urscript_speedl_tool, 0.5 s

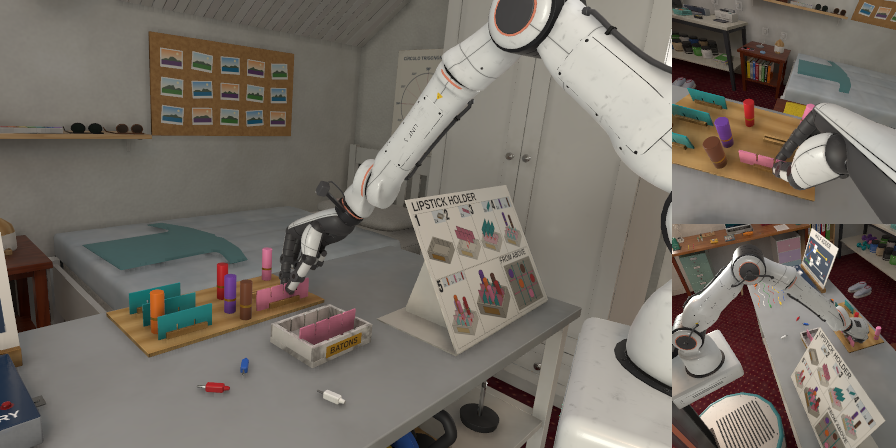R -77 381 973, -29 92 -27, -61 5 79, 0, tips 21 56 177, 24 76 178, 9 62 103, -14 57 92, -30 56 83. Base. Camera 432, 2 24 97, 100 -7 0

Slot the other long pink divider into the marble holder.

speedl(in_tool([0.029, -0.004, -0.065, 0.00, 0.00, 0.00]), a=5)
rq_move(255)
set_thumb([0.002, 0.008, -0.002])
set_index([0.002, -0.009, -0.003])
set_middle([0.000, 0.001, -0.013])
set_ring([0.000, 0.001, -0.012])
set_little([0.000, 0.003, -0.009])
set_base([0.000, 0.000, 0.000])
